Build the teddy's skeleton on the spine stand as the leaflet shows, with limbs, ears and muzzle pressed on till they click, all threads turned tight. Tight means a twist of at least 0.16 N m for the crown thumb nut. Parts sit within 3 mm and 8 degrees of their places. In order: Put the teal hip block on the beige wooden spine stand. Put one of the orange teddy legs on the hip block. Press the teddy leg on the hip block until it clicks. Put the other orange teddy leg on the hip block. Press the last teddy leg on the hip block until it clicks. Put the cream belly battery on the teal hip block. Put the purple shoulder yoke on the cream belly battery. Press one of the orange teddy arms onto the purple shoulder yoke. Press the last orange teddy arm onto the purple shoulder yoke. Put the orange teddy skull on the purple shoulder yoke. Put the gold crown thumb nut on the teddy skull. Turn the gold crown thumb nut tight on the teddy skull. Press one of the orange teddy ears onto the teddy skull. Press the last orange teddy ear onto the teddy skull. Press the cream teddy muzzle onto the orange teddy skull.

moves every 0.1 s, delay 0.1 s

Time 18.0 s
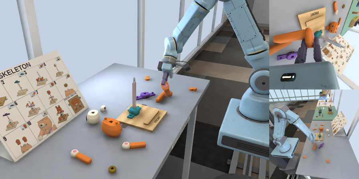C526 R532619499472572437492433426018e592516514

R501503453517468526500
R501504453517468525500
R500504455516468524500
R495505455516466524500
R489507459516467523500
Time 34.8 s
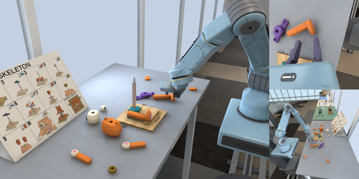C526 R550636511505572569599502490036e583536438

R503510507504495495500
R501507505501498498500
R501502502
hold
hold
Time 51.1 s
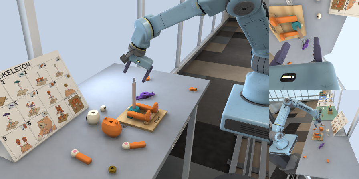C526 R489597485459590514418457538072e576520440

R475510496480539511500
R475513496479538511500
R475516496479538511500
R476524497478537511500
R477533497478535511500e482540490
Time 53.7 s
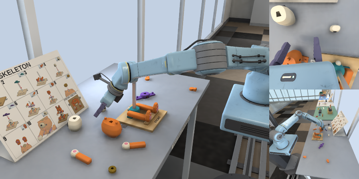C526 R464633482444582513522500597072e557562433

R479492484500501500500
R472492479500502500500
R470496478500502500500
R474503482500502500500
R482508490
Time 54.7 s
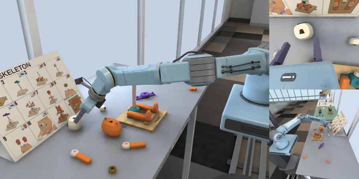C526 R447633471445582514525500597072e551573438

R496507501
R491514502
R485523504
R481527504500499500500
R484522502
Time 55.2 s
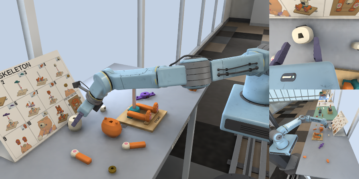C526 R443641472445582514525500597072e547582444

R490513499
R496505497
hold
hold
R500500500500500500475
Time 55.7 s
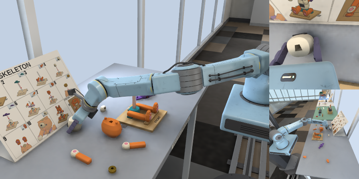C526 R439646472445582514524500597072e545586448

hold
hold
hold
hold
hold
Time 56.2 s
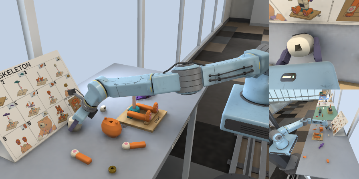C526 R439646472445582514525500597057e545586448

hold
hold
R500493500
R501485500500499499500e501493497
R505478501503494496500
R510475502506487493500
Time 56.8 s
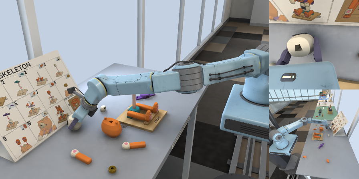C526 R439642472446583513523499597057e545583447

R517472503508478488500
R524472504510471484500
R527471506511466482500
R527471505509465482500
R528470506507462482500
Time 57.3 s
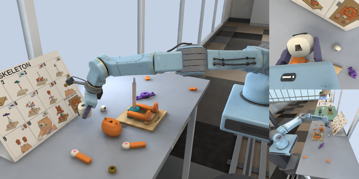C526 R450627474463593506470483594057e547563449

R529471506505460482500
R530470506503458483500
R531470506500457483500e502473521
R532470505498457484500
R531471505495456486500
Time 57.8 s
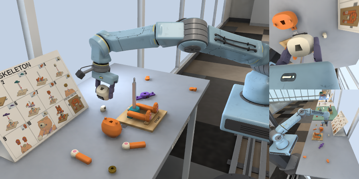C526 R467611477494600494410497544057e548546460

R531471506491456487500
R530473506489458488500
R530477506487458489500
R530481506484458490500
R530484506481459491500
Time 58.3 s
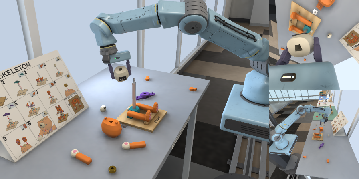C526 R483597479525595482409517463057e550535474

R529489506479461492500
R526495505480466493500
R520501504483474495500
R514506502488483497500
R507511501494492498500
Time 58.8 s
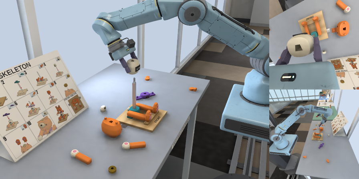C526 R497594481549583473449502414057e550532484

R502512501498497499500
hold
R500501500
hold
hold
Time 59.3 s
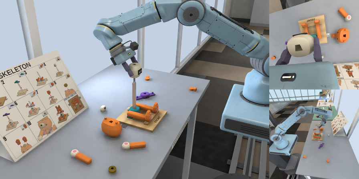C526 R498598482551582473453500412057e550533484

R500505500
R500510500
R500514499e497506494
R500516500
R500520500
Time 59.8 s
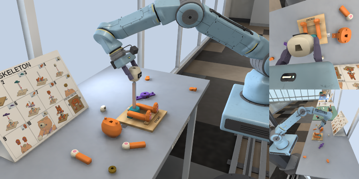C526 R498603481551581473453500412057e548535483

R500525501501500500500
R500531500
R500535500
R500537500
R500538500
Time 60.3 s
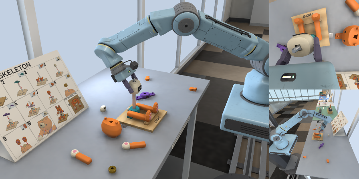C526 R498621482551582473453501412057e544544482

R500536500
R500534500
R500524500
R500515500
R500507500
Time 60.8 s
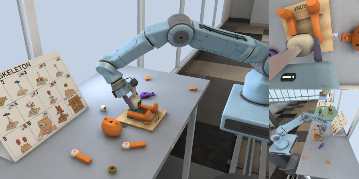C526 R498636482551582474453501412057e541552482

hold
hold
R500500500500500500510
R500500500500500500508
hold
hold
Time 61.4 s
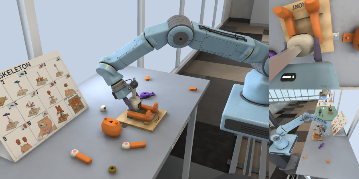C526 R498636481551582473453501412065e541553482

hold
hold
R497496500
R493491501
R488482505
R484474508
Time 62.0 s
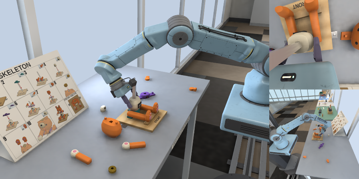C526 R495632482551582474453501412065e541553483

R484474508
R488479509500501500500
R497486517500505501500
R505491527501509502492e504484510
R511496541502513502500
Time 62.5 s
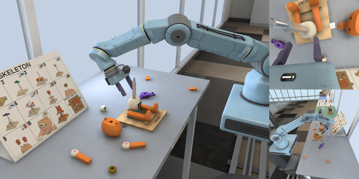C526 R491622491548583471447501415065e541550489

R514501551502516502500
R516506558501518502500
R516510557501519501500
R516515556501519501500
R515517553500517501500e502505530
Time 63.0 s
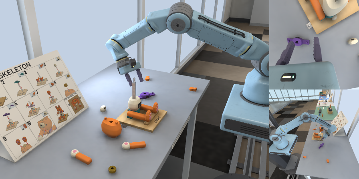C526 R500626521534585459422501437057e545544505

R513519543499514500500e500511525
R510520530500511500500
R507517514500506500500
R505514503
R502508499500501500500
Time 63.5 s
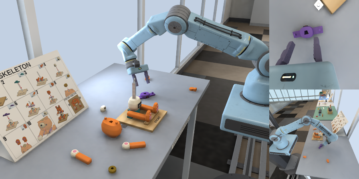C526 R505636534526584453413500451057e545549513

hold
hold
hold
R501505497
R503511493500499500500
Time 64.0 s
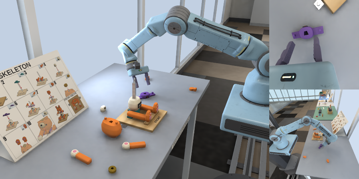C526 R505637534526585453412500452057e544549513

R505518489
R506521488
R507518491
R506510496
R504504499
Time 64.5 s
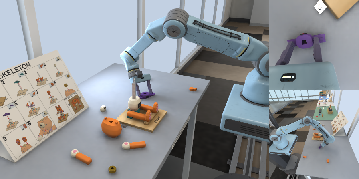C526 R509646529526584453413500451057e543551510

hold
hold
R500500500500500500482
hold
hold
hold
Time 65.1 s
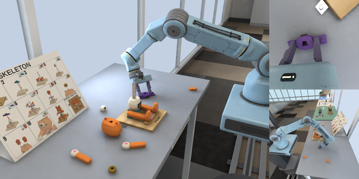C526 R509646529526584453413500451049e543551510

hold
hold
hold
hold
R500494500
R500486501
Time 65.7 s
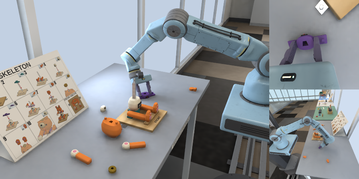C526 R509645529526584453413500451048e543551510

R500473502
R500462503
R499450502500498500500
R497445497501496500500e513470492
R493444486501493501500e512471485
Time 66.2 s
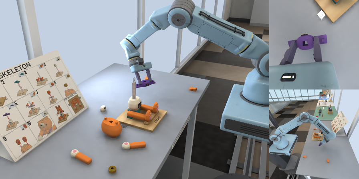C526 R508623529527585455414500449048e549537508

R490449474500490501500
R487458463500487500500
R485466456501485500500
R484472452501484500500
R484475451500484500500
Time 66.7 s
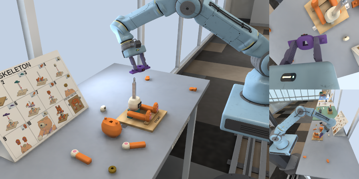C526 R501601509536586464429500430048e552528497

R486480455499486499500
R488483458499487499500
R492486460499487499500
R496490462499487499500
R503501473499491499500
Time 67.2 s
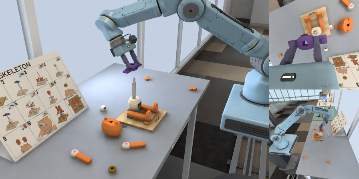C526 R495592486546585474450500414048e551531487

R509511487499495499500
R508515496e502499491
R502513499
R500508499
R500503501
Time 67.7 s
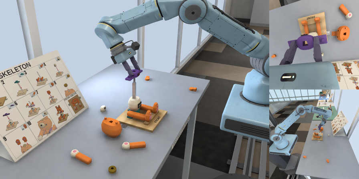C526 R498598483548584475454500411048e551531483

hold
hold
R500505501
R500511501500500501500
R500516500
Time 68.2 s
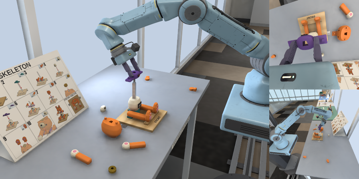C526 R498600483547584475453500411048e550532483

R500518499
R500525500
R500531500
R500536500
R500536500
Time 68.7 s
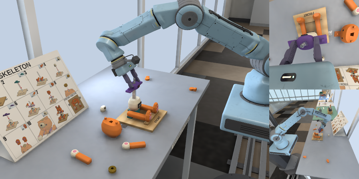C526 R498615483547585475453500412048e547538482

R500528501
R500517501
R500508500
hold
hold
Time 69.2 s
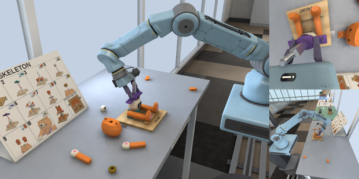C526 R498624483547585475453500412048e545542482

hold
R500500500500500500510
R500500500500500500506
hold
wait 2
R499500499
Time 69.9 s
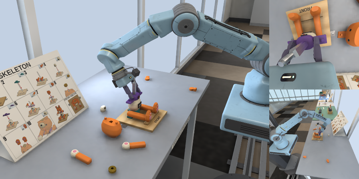C526 R498624483547585475453499412054e545542482

hold
hold
hold
R497494501
R493488503
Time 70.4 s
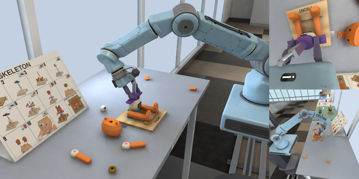C526 R497623483547585475453500412054e545542482

R489479505
R485471506
R485465501
R489464493500499501483
R493462478500496505500
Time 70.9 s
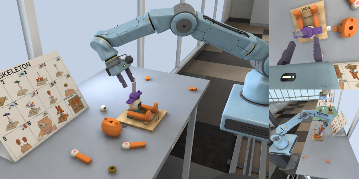C526 R490607483546585475454499411052e545542485

R498467465500492509500e514477475
R506486457500488512500e521472463
R513506454500486515500e526469459
R517521455501485516500
R518528457502484516500
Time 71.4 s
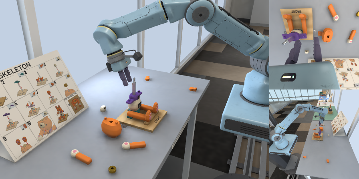C526 R494603461530594484475492403037e556528467

R520532456503483516500
R520533456504484516500
R519535457505484514500
R517536460505486512500
R514536468504489510500
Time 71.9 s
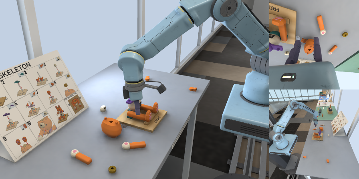C526 R504622438506600497507497400037e567523449

R510535477503493506500
R505528488501497503500
R501520495
R500510499
hold
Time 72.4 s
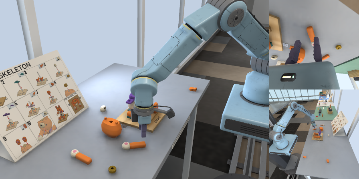C526 R507635431500600500514500401037e566529443

hold
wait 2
R500505500
R500512500
R500521500
R500525501e492517493
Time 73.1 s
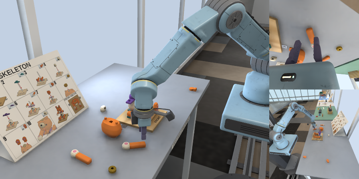C526 R507639431500600500514500401037e565532442

R500521502e494514494
R500512503e495508499
R499504503e498502501
Re499501500
hold
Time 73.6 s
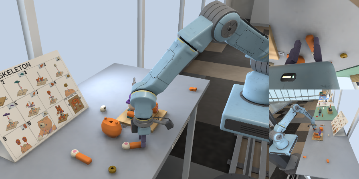C526 R507646433500600500514500401037e563536441

R501500500501501500475
hold
R500500500500500500500
hold
hold
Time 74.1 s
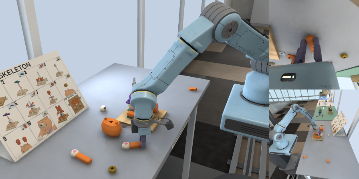C526 R507647433500600500513500401020e563536441

hold
hold
R500500500500500500490
hold
hold
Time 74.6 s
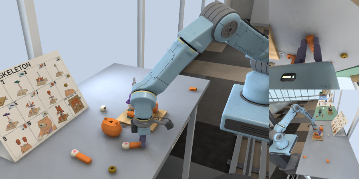C526 R507647432500600500513500401020e563536441

hold
hold
R500494500
R500486501500499500500
R499477504500494500500
R498471508500488500500
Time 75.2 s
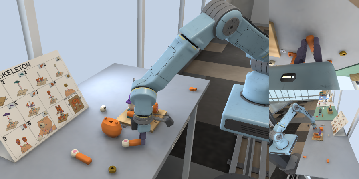C526 R507641433500600500517500401020e564532442

R497467515500478500500
R495465521500468500500
R493468526500462499500
R493473529500458499500
R493479530500455500500
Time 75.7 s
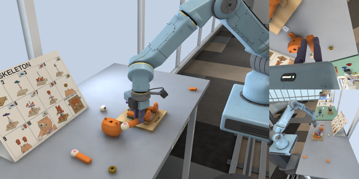C526 R504624445501600500570499429020e565520458

R493484530500455500500
R492487531500454500500
R492490531500454500500
R492490531500454500500e497495531
R493490530500455500500e498497530
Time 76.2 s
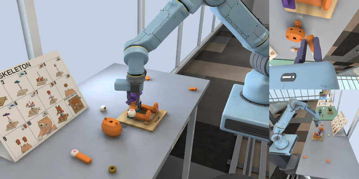C526 R500617462501600500600499508020e563516477

R493492530499455500500e498498532
R492494530499455500500
R493496529500457500500
R494499526500462500500
R495504519500471500500
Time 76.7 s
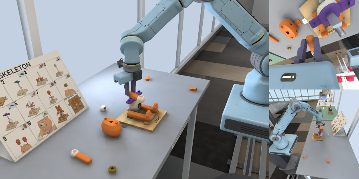C526 R497614477500600500562500578020e562516494

R497508512500481500500
R498511506500490500500
R500512503500496500500
R500508501
hold
